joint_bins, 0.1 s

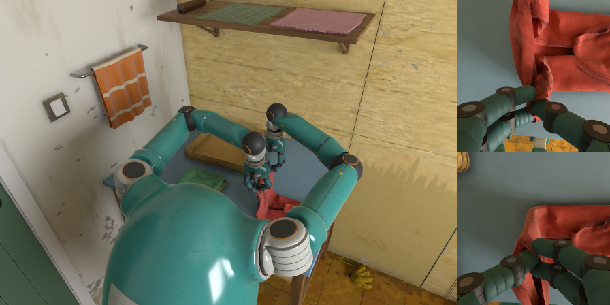R joints 108 38 -63 86 -88 100 -23, 509 -14 949, -4 2 -100, 8 -100 -3, 0, tips 0 -5 142, 12 6 144, -12 2 144. L joints 113 36 -68 118 -93 98 21, 382 -20 945, 20 1 -98, 8 -100 0, 0, tips 0 6 144, 12 -6 145, -12 -6 145. Torso joints 413. Base. Camera -355 -358 1718, 68 42 -60, 50 -87 -4

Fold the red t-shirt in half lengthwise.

126 136 130 132 130 128 125 0 128 128 128 128 128 128 128 128 128 132 120 127 119 129 130 128 0 128 128 128 128 128 128 128 128 128 128 128 128 128
